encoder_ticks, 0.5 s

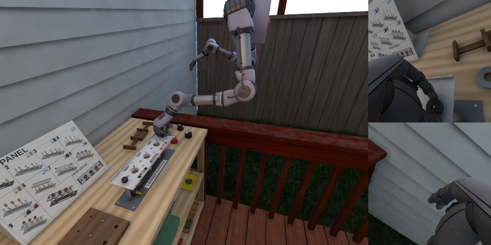R joints -13 21 129 14 -78 13, 399 -330 286, -1 0 -100, 100 0 -1, 96, tips 15 -12 123, 26 105 124, 5 106 125, -16 106 122, -40 102 103. L joints -19 19 100 -10 -54 50, 359 431 128, -1 0 -100, -82 -58 1, 10, tips 14 -28 125, 22 -63 125, 5 -43 67, -11 -40 59, -27 -38 54. Torso joints 692. Base. Camera -87 1185 686, 33 -80 -49, -93 -36 -4
1898,2288,3519,2206,1163,2200,96,15,-12,123,26,105,124,5,106,125,-16,106,122,-40,102,103,1828,2264,3183,1936,1439,2614,10,14,-28,125,22,-63,125,5,-43,67,-11,-40,59,-27,-38,54,692,0,0,2048

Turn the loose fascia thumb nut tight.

1899,2288,3519,2205,1163,2200,96,15,-12,123,26,105,124,5,106,125,-16,106,122,-40,102,103,1826,2491,3173,2667,1548,1719,0,16,-41,122,21,-51,122,5,-43,63,-11,-41,57,-27,-39,52,692,0,0,2048
